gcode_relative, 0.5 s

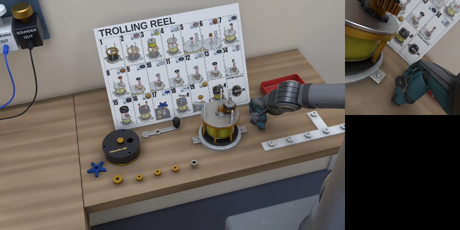R 516 -29 817, 0 9 -100, 100 0 0, 17, tips 14 18 90, 14 58 91, 5 37 62. Base. Camera -220 350 1658, 70 -13 -70, -23 -97 -6

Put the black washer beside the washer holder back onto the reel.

G91 G1 X-0.2 Y0.0 Z-0.5 A0.0 B0.0 C0.0 S0.0
M100 (thumb) 0.1 4.0 -0.9
M100 (index) 1.0 -3.8 -1.6
M100 (middle) 0.0 0.0 -3.1
